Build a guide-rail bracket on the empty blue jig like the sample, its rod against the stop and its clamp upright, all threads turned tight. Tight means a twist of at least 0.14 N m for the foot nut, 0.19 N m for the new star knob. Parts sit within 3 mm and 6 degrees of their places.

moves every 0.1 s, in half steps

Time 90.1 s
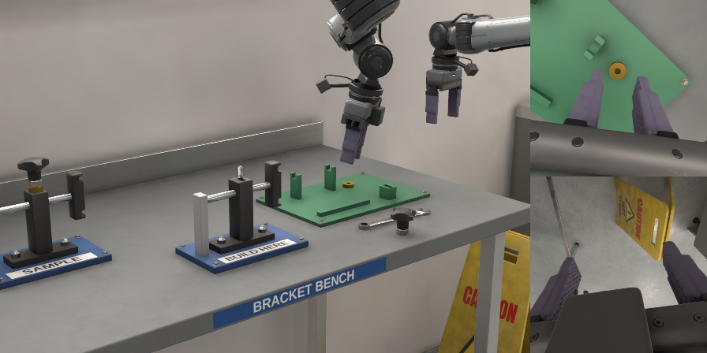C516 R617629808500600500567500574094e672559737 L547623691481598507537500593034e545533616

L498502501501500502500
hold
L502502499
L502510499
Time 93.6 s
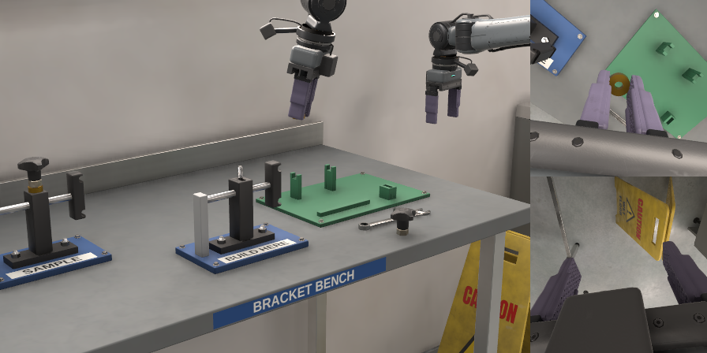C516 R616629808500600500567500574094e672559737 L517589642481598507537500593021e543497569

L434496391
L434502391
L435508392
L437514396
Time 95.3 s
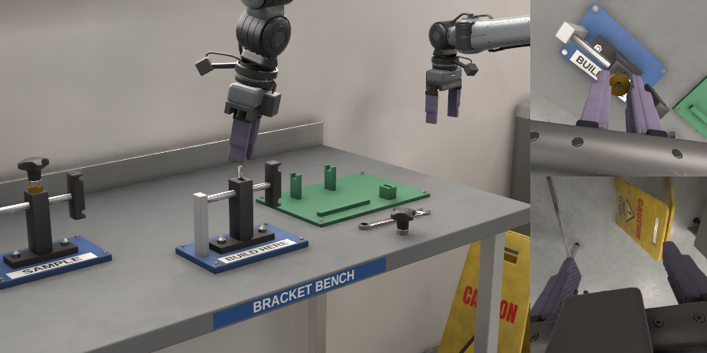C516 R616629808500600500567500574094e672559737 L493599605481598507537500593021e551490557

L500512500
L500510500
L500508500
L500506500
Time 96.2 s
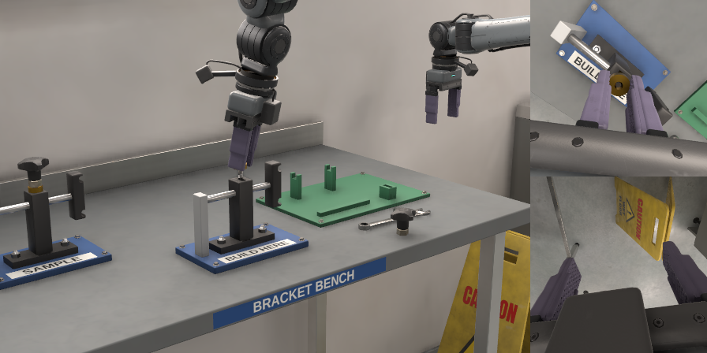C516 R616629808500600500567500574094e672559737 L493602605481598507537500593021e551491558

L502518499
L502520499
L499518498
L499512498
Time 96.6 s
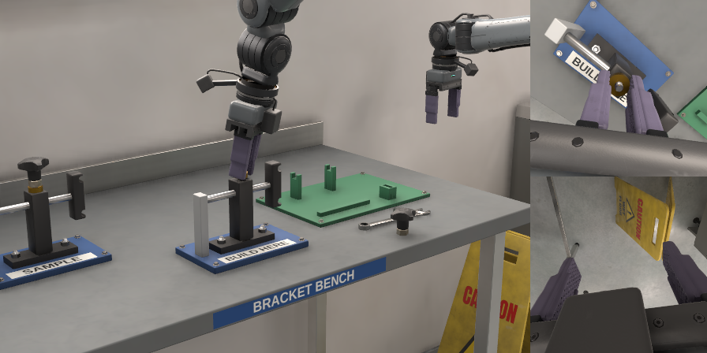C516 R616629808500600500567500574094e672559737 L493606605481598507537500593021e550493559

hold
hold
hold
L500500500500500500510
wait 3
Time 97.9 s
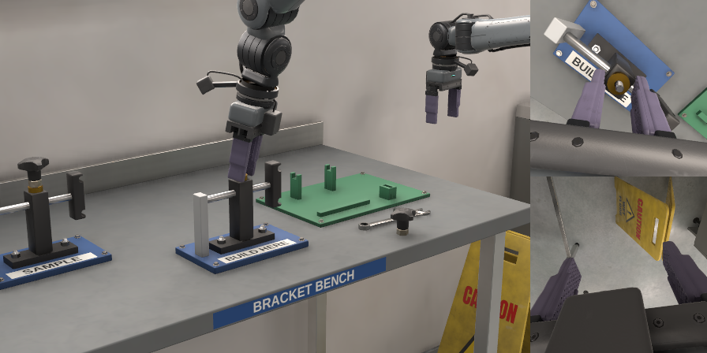C516 R617629808500600500567500574094e672559737 L493605605481598507537500593031e550492559

L548458513498498497500
L594486525498498492514
L620508532498498492500
L626516531497496490521
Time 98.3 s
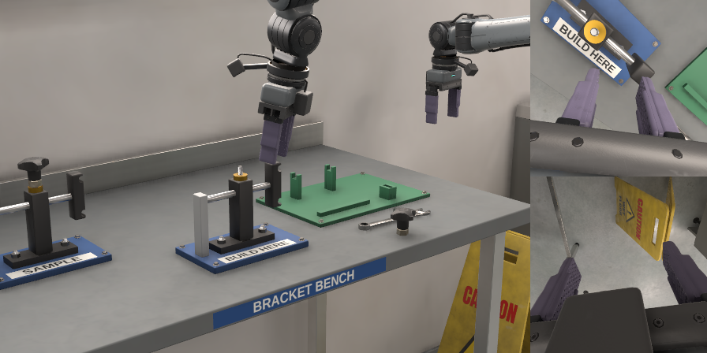C516 R617629808500600500567500574094e672559737 L511600610484599505536501593045e554488555

L625522532495494489500
L625526532497494488504
L623530533498496489500
L623534533497496490500
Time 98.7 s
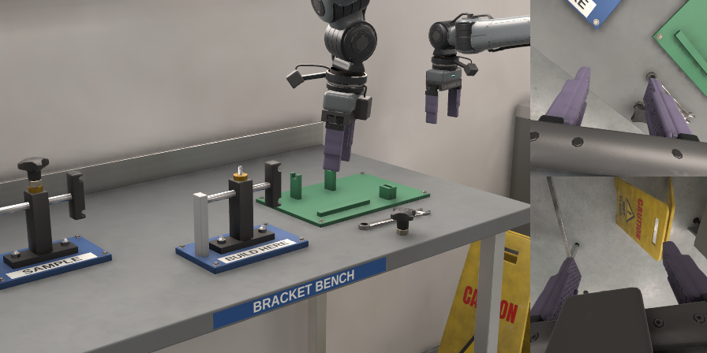C516 R616629808500600500567500574094e672559737 L538606617492600503532500595060e553491556

L620542532495496489500
L614546529498496489500
L591550522498496492500e481548535
L560548515499498494500
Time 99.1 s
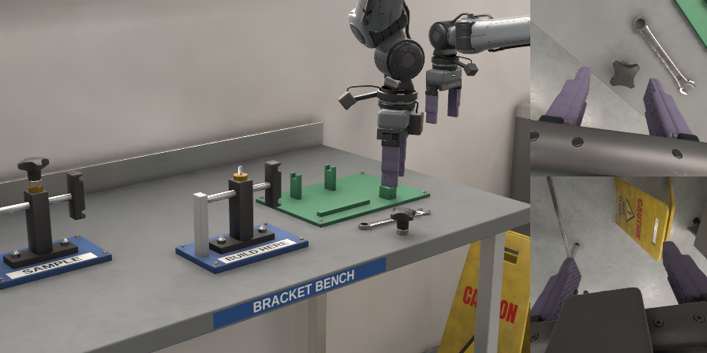C516 R617629808500600500567500574094e672559737 L562616623499600500529500596060e549502563

L527530509
hold
hold
hold
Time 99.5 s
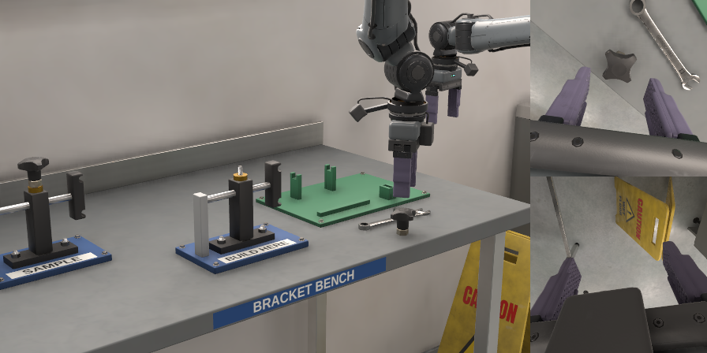C516 R616629808500600500567500574094e672559737 L566619624500600500529500596060e548505565

hold
hold
L498512501
L498528501
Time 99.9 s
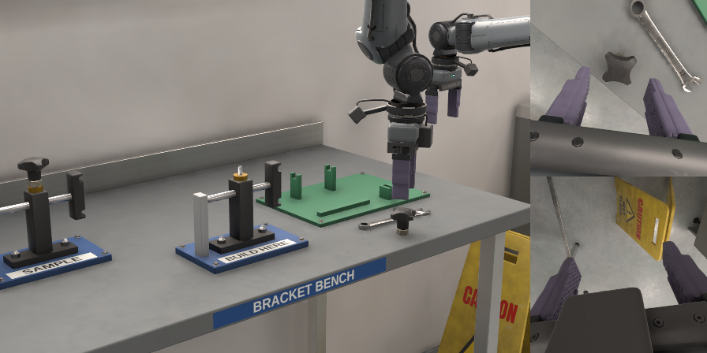C516 R616629808500600500567500574094e672559737 L565621624500600500529500596060e548505565

L501542502
L502546499
L500542500
L500534500
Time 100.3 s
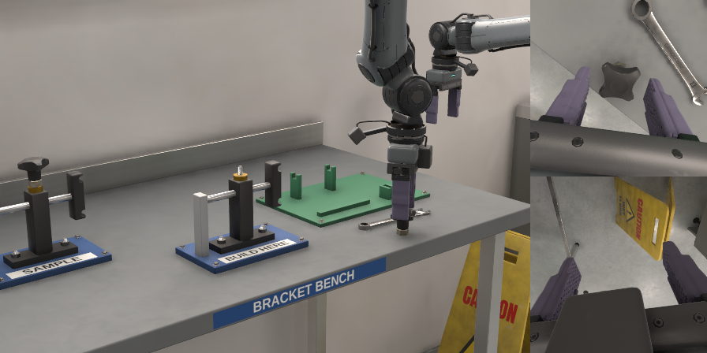C516 R616629808500600500567500574094e672559737 L566631624500600500529500596060e548510568

L498522501
L500512500
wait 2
L500500500500500500460
L500500500500500500460
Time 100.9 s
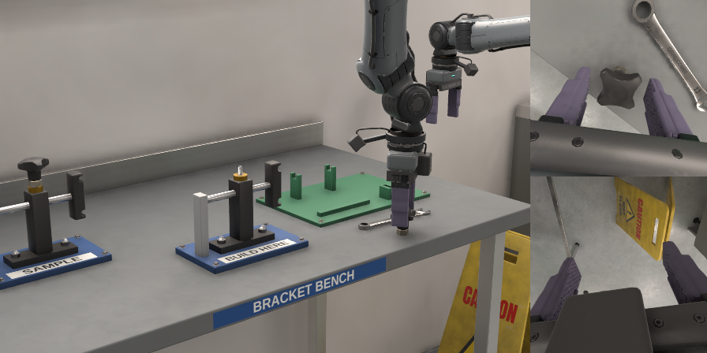C516 R616629808500600500567500574094e672559737 L565633624500600500529500596060e548512569

L500500500500500500460
hold
L500500500500500500460
L500500500500500500460
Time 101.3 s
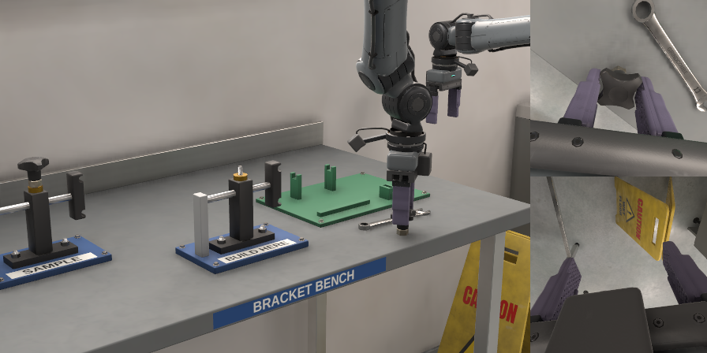C516 R616629808500600500567500574094e672559737 L565633624500600500529500596040e548512569

L500500500500500500490
L500500500500500500490
L500500500500500500490
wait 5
L497470499
L495436499
L480408494
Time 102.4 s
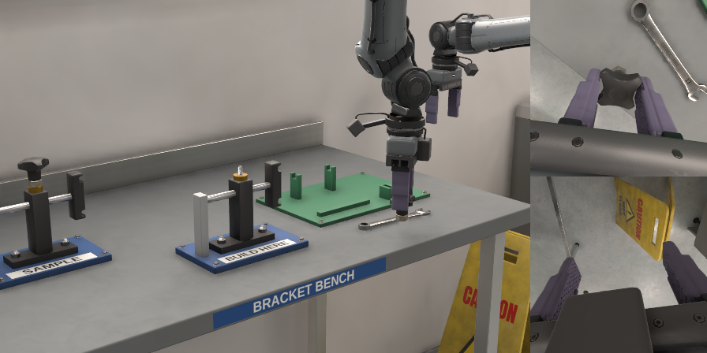C516 R616629808500600500567500574094e672559737 L564624624500600500529500596040e548508567

L463394490
L441396484
L424404478
L410416475
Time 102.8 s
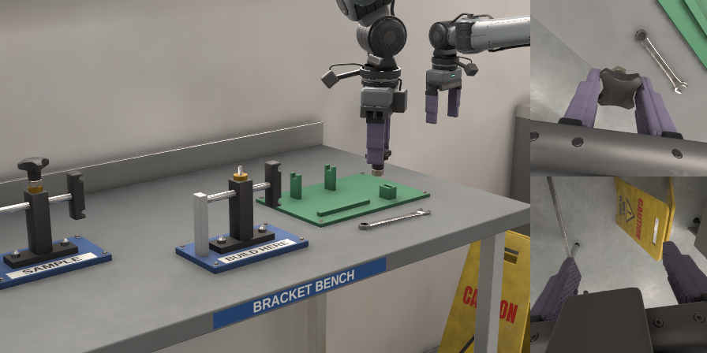C516 R616629808500600500567500574094e672559737 L551602620500600500529500596040e551493558

L402430473
L394442471
L388452470
L384460470
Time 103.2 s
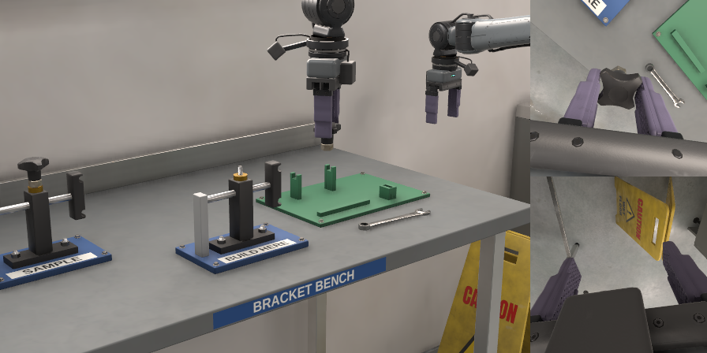C516 R616629808500600500567500574094e672559737 L527589613500600500529500596040e554486554

L383468468
L381478469
L384488467
L403502475
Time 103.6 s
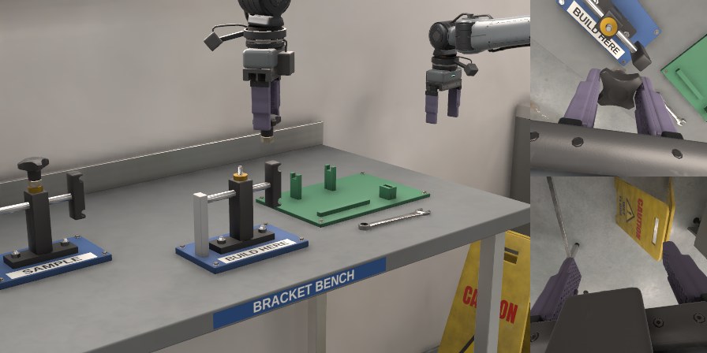C516 R616629808500600500567500574094e672559737 L502585606501600500529499596040e551489558

L428512481
L463512490
hold
hold
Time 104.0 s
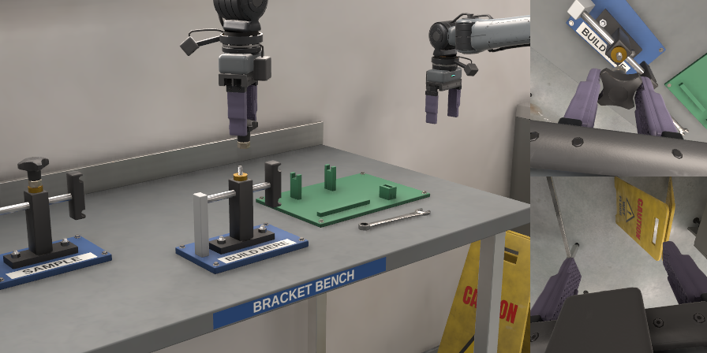C516 R616629808500600500567500574094e672559737 L495587604500600500529500596040e548492562

hold
L497506499
L496514500
L495522503
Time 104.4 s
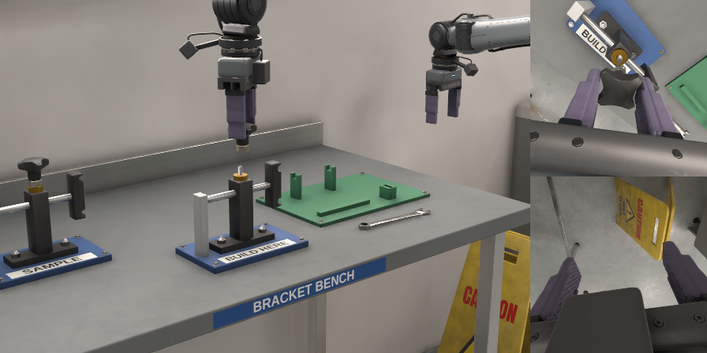C516 R616629808500600500567500574094e672559737 L494589604500600500529500596040e547492563

L495524503
L495522503
L496518500
L497514499498500501500
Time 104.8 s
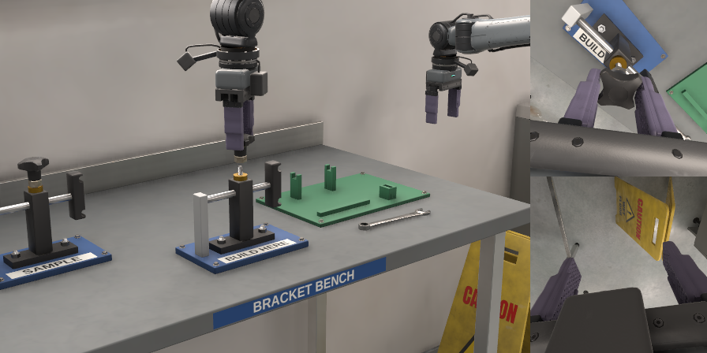C516 R616629808500600500567500574094e672559737 L493594605500600500529500596040e546495565

L498512501
L500510500
L500510500e500492500
L500508500e498494504
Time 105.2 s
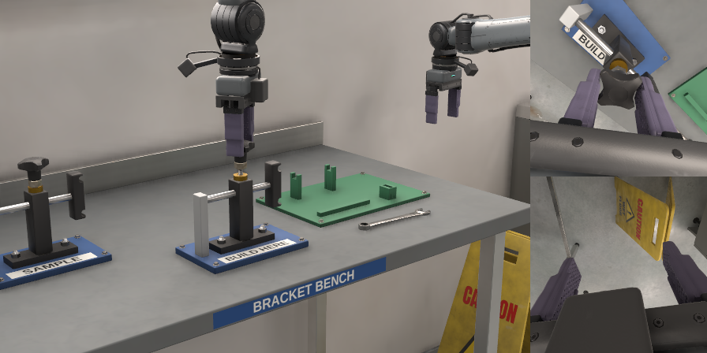C516 R617629808500600500567500574094e672559737 L493596605500600499529501596040e546495565

hold
L502504499
L500502500
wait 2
L500500500
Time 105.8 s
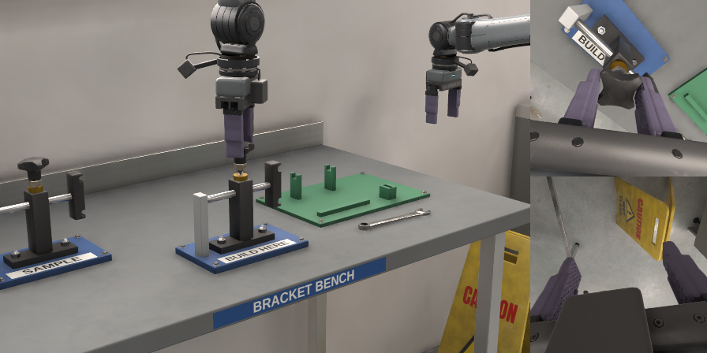C516 R616629808500600500567500574094e672558737 L493597605500600499529501596040e545495566

L500502500
L500504500
L499506498
L499506498
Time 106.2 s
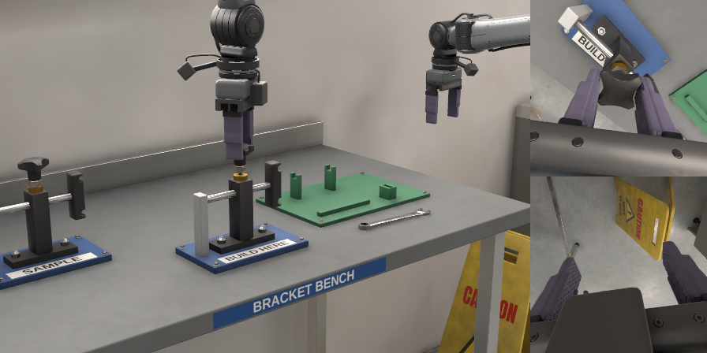C516 R616629808500600500567500574094e672558737 L493598605500600499529501596040e545495566

L500504500500504500500
L500502500500526500500
L500502500500554500500
L500502500500574500500
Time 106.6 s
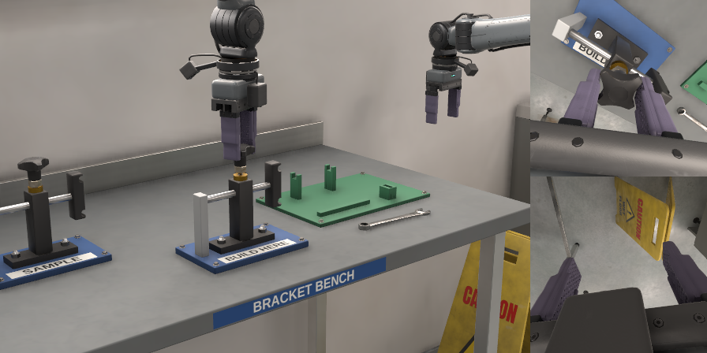C516 R616629808500600500567500574094e672558737 L493598605500600499554500584040e545495566

L500502500500586500500
L499502498500580500500
L499502498500566500500
L499502498501540502500
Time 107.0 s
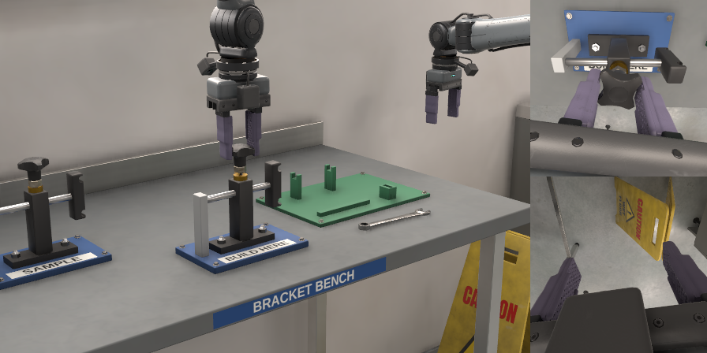C516 R616629808500600500567500574094e672558737 L493598605500600500589500545040e545495566

hold
hold
hold
L500502500498500501518
hold
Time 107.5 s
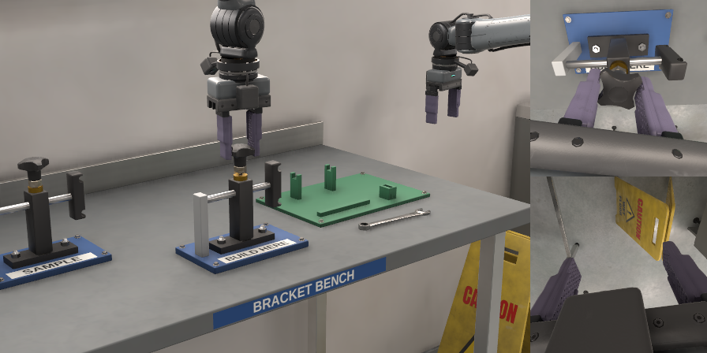C516 R616629808500600500567500574094e672558737 L493598605500600500590500543040e545495566

hold
hold
hold
hold
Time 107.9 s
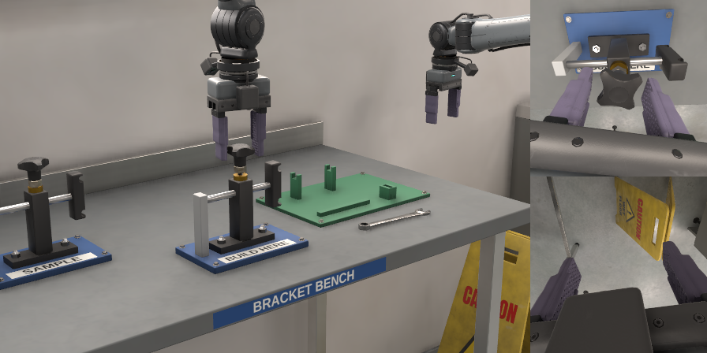C516 R616629808500600500567500574094e672558737 L493598605500600499590500543058e545495566

hold
hold
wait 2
L504500476500494500500
L506498452500488500500
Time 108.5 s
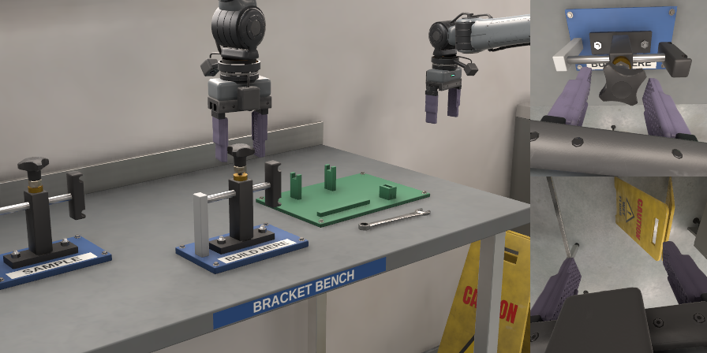C516 R616629808500600500567500574094e672558737 L494598601500600499589501546058e546494565

L497498445500486500500
L484500454500486500500
L467500461500486500500
L455498471501486502500
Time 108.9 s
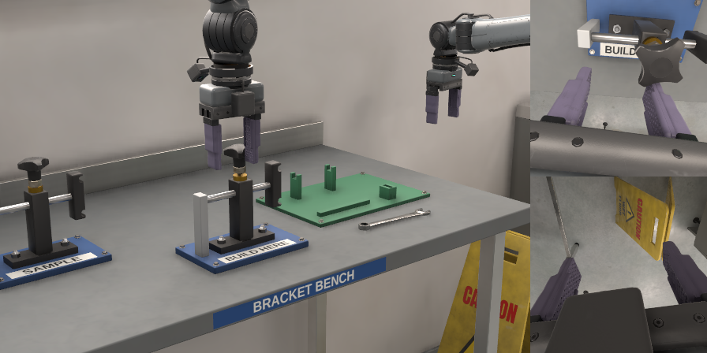C516 R617629808500600500567500574094e672558737 L489598592500600499584500555058e547493563

L452498494501486502500
L457500514500486500500
L464500529500486500500
L468500540501486502500
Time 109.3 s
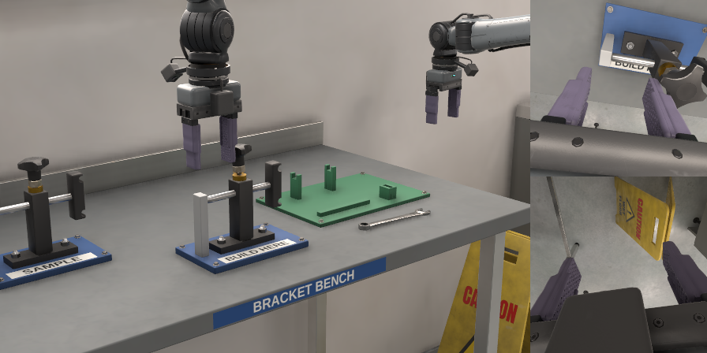C516 R617629808500600500567500574094e672558737 L481598594500600500577500563058e543497570

L476498545501486502500
L488498545500486500500
L509500541498486501500
L527502540500486500500
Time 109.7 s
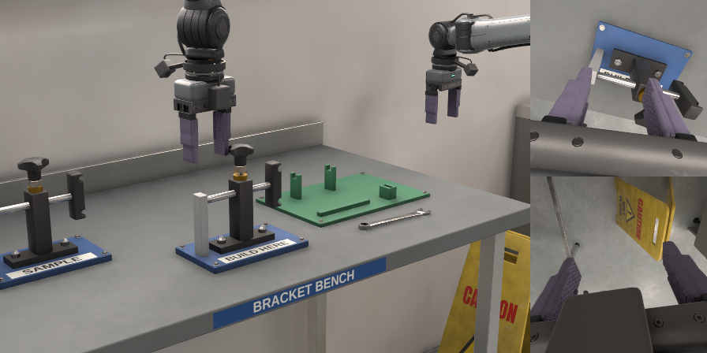C516 R616629808500600500567500574094e672558737 L480598604499600499570501571057e541500575

L544502530502486499500
L552500513500486500500
L551500492500486500500
L547500476502486499500
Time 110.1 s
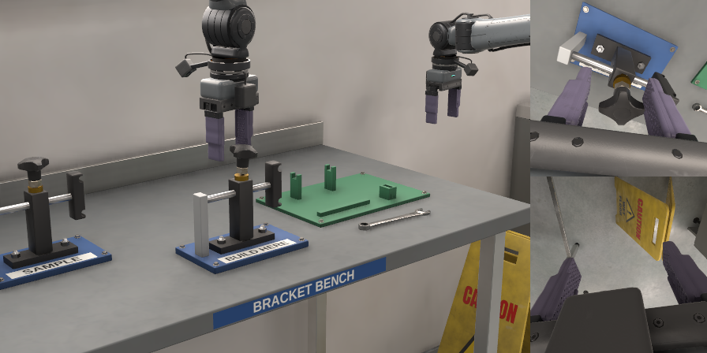C516 R616629808500600500567500574094e672558737 L490598605499600500562501578058e544497569

L546500468501486497500
L542500461499486498500
L525500457500488500500
L509500453500488500500
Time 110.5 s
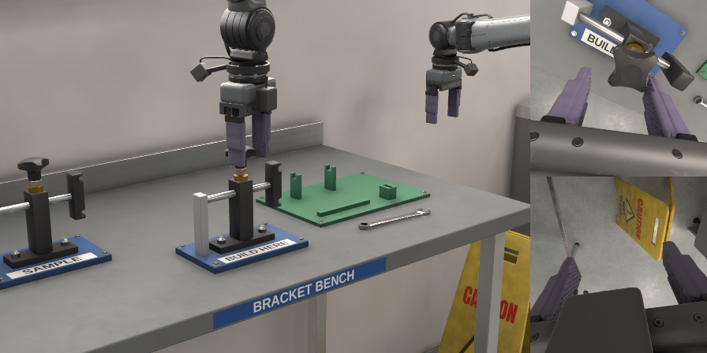C516 R617629808500600500567500574094e672558737 L497598597500600500554500584058e549492561

L490500452500486500500
L472498454500484500500
L455496471500484500500
L451496492500486500500
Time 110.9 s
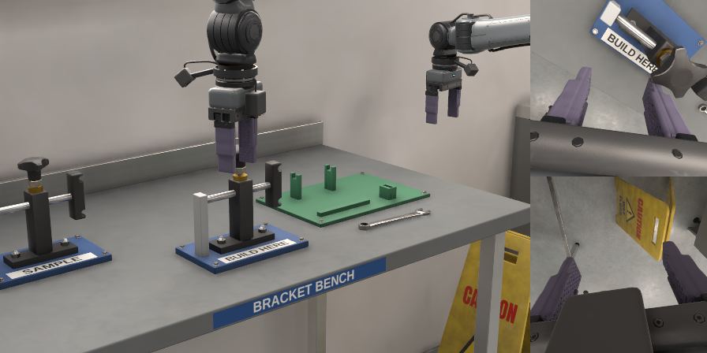C516 R616629808500600500567500574094e672558737 L491598589500600500544500590058e549492560

L453498507500486500500
L455500515499486503500
L459500525499486503500
L469500530500486500500
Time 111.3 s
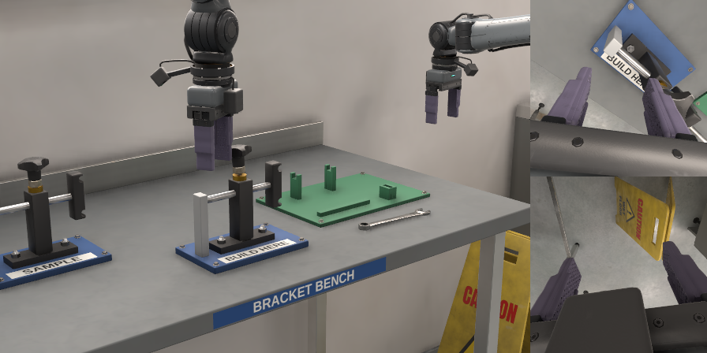C516 R616629808500600500567500574094e672558737 L482598593500600500534500594058e545497567

L487500541500486500500
L506500545500486500500e491500512
L524500544500486500500
L541500536500486500500
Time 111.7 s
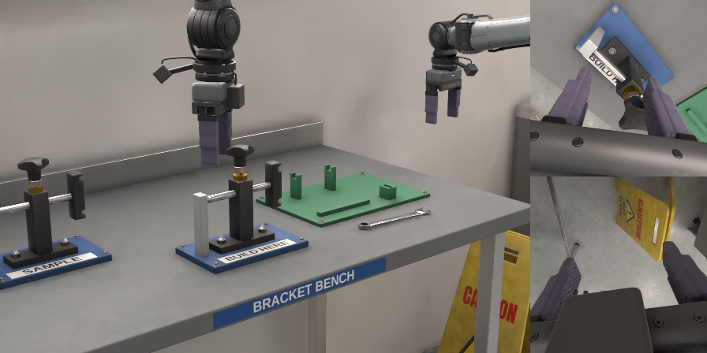C516 R616629808500600500567500574094e672559737 L485598602500600499524501597058e543498571

L551500518500486500500
L557502501500486500500
L558502491502486499500
L556502487502488499500
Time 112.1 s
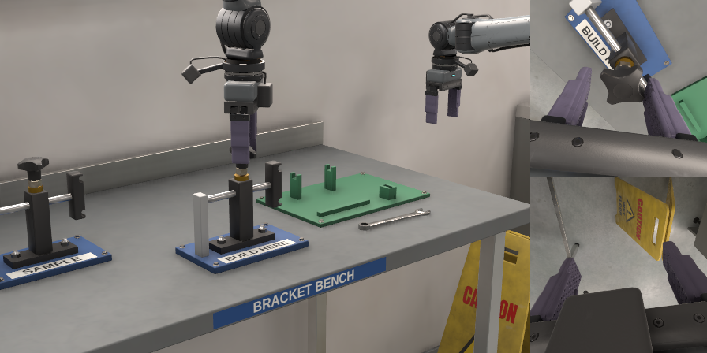C516 R616629808500600500567500574094e672559737 L497598603499600500513500599058e547495564

L542500477500488500500
L529500463499486498500
L513500452499486498500
L497498448500486500500
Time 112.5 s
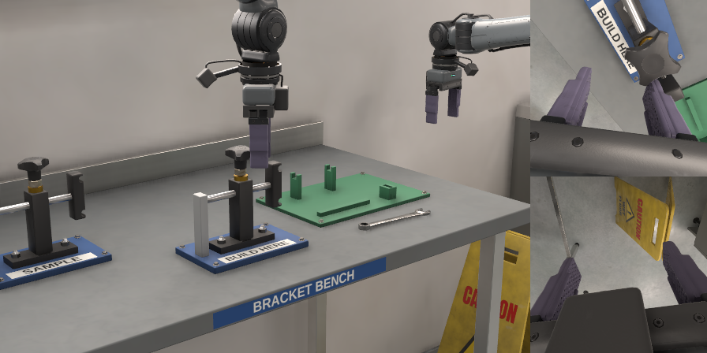C516 R617629808500600500567500574094e672559737 L502598595500600499504501600058e551490558

L476498456500486500500
L458498469500486500500
L451498485500486500500
L449498493501484502500
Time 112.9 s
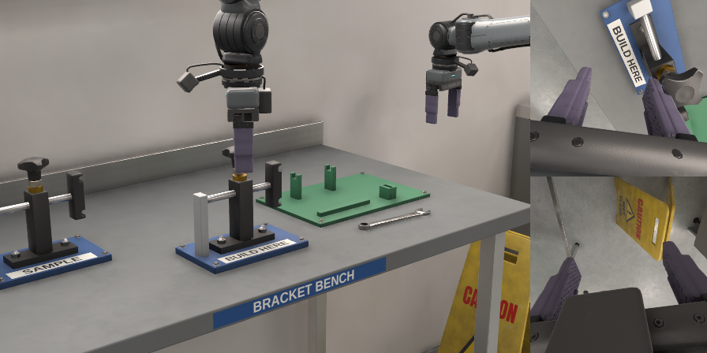C516 R616629808500600500567500574094e672559737 L494598589500600500493500600058e550491559

L453500503501486502500
L458500512498486501500
L468500529498486501500
L482500544500486500500
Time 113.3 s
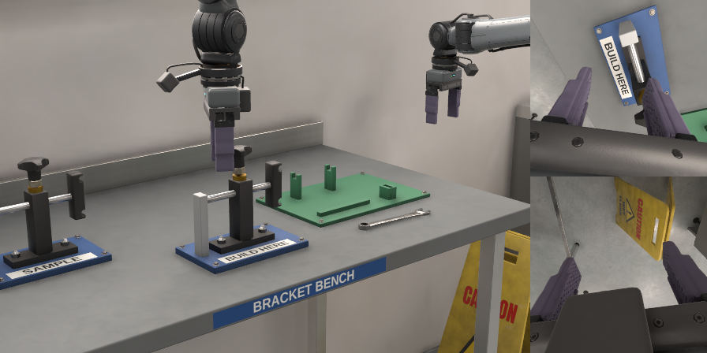C516 R616629808500600500567500574094e672559737 L486598593500600499482501598058e546496565

L501498551500486500500
L518498550501486502500
L537500538501486502500
L551500525502486499500
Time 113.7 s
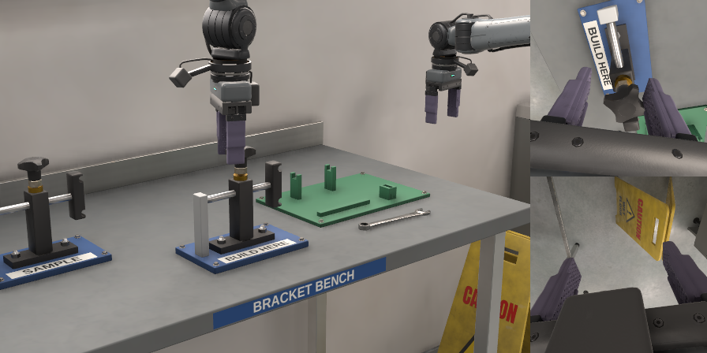C516 R616629808500600500567500574094e672559737 L491598602499600499471500596058e546497566

L557502521502486499500
L556502515500486500500
L551500499500488500500
L544500480502488499500
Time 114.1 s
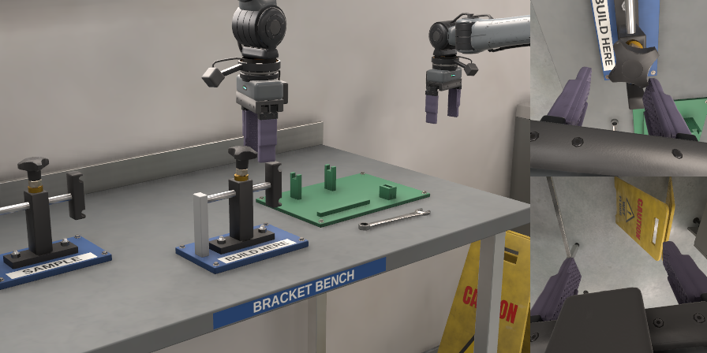C516 R616629808500600500567500574094e672559737 L502598604499600500462500592058e549493561

L532500464501486497500
L519500454499486498500
L498500454500486500500
L479498457500486500500
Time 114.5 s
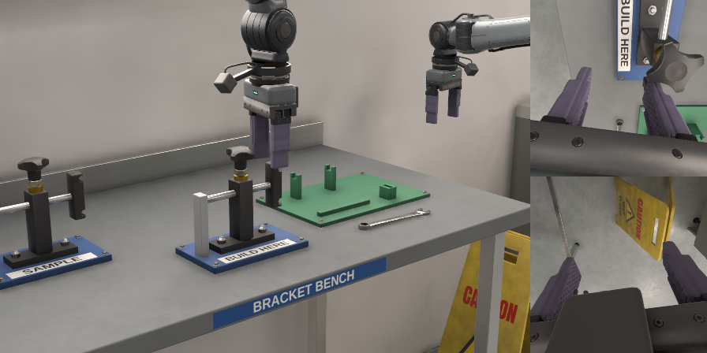C516 R617629808500600500567500574094e672559737 L505598595500600500452500588058e553489556

L464498463498484501500
L455496471498484501500
L448496480501486502500
L454500493500486500500
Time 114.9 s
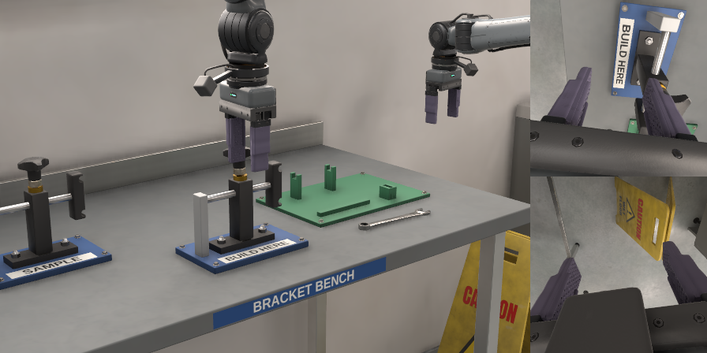C516 R616629808500600500567500574094e672559737 L496598589500600500443500582058e551490558

L461500512500486500500
L465500531501486502500
L478500544501486502500
L492498552500486500500
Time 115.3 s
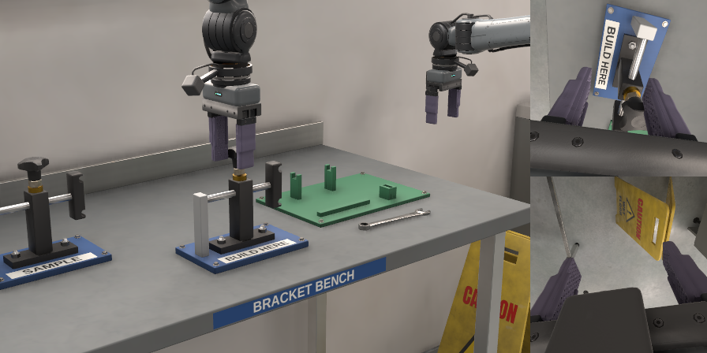C516 R616629808500600500567500574094e672559737 L490598596500600500434500575058e547495563

L513498553500486500500
L526500547501488502500
L525500529
L511500510500498500500
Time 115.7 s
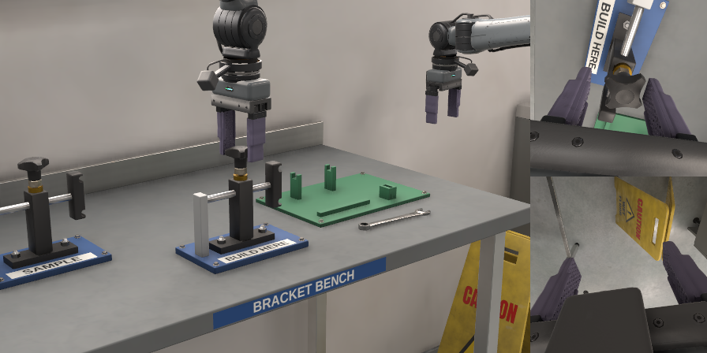C516 R617629808500600500567500574094e672559737 L494598604499600500429500570058e547496564

hold
hold
hold
L497502502500482500500
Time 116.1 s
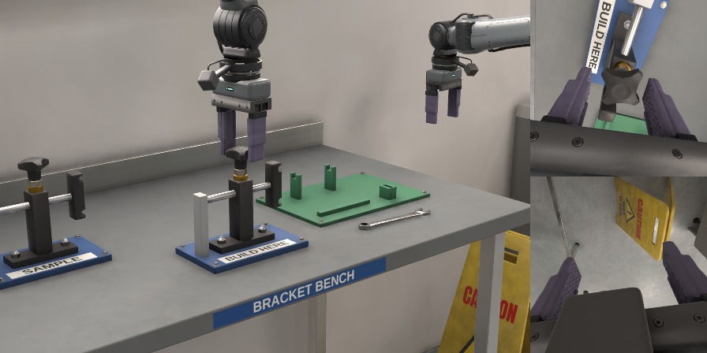C516 R616629808500600500567500574094e672559737 L494598604500600500428500569058e547496564

L496502505502468499497e496498505
L498500504502478499500
L498498501500492500500
hold
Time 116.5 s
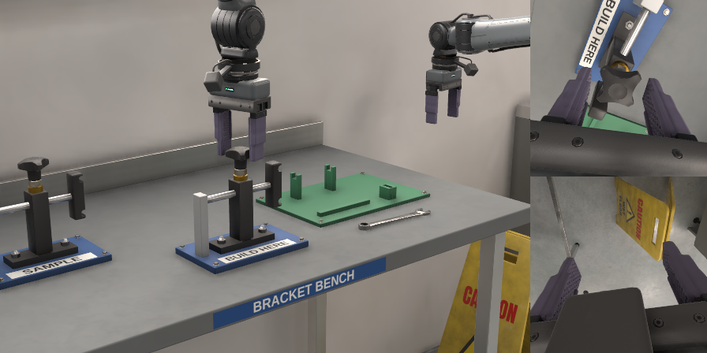C516 R616629808500600500567500574094e672559737 L493598604500600500419500558055e546496565

L500500500
L500500500500500500497
hold
L500500500500500500497
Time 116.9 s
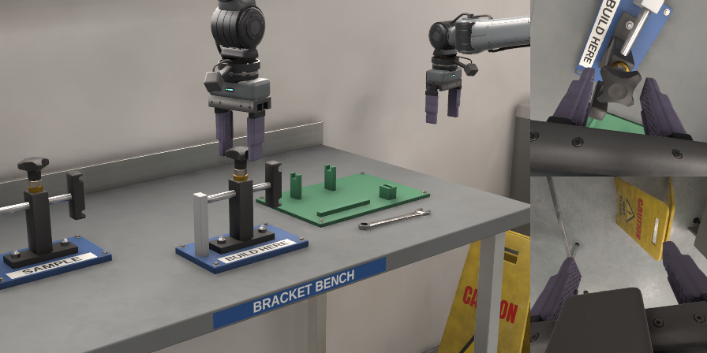C516 R616629808500600500567500574094e672559737 L493598605500600500419500558049e546496565

hold
L500500500500500500497
hold
L500500500500500500497
